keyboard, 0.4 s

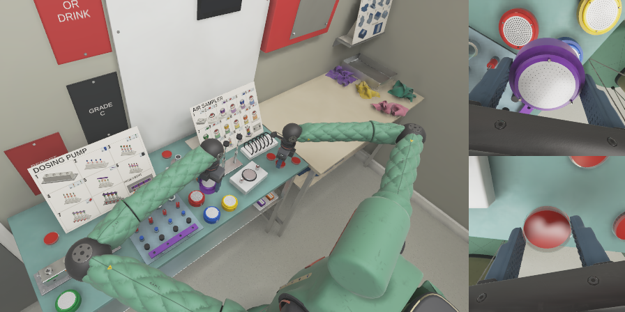R 368 1076 929, 0 100 0, 49 0 87, 52. L 12 977 692, 0 100 -1, 87 0 -49, 75. Base. Camera 1152, 9 75 66, 99 -12 0

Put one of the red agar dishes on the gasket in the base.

R> a61 r29 s27 q15 x5 L> d44 f8 w37 e12 x7
